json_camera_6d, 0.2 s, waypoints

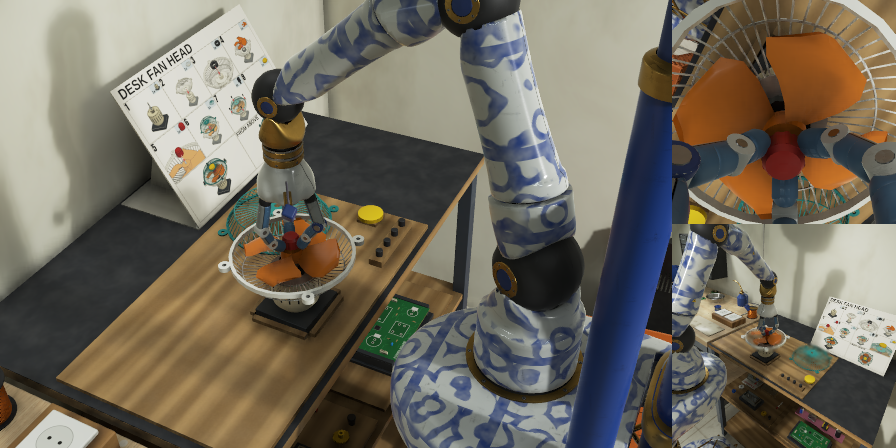R -71 22 1289, 3 79 61, -91 -22 34, 21, tips 0 -19 145, 16 9 146, -15 10 146. Base. Camera 960, -4 -79 -61
{"arm": {"position": [-0.071, 0.022, 1.289], "rotation": [-0.403, 0.568, -0.717, -0.915, -0.221, 0.338], "gripper": 0.021, "thumb": [0.000, -0.019, 0.145], "index": [0.016, 0.009, 0.146], "middle": [-0.015, 0.010, 0.146]}, "base": [0.000, 0.000, 0.000]}

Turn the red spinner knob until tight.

{"arm": {"position": [-0.070, 0.022, 1.289], "rotation": [-0.782, 0.403, -0.475, -0.622, -0.456, 0.637], "gripper": 0.006, "thumb": [0.000, -0.008, 0.140], "index": [0.001, 0.002, 0.138], "middle": [-0.001, -0.001, 0.137]}, "base": [0.000, 0.000, 0.000]}
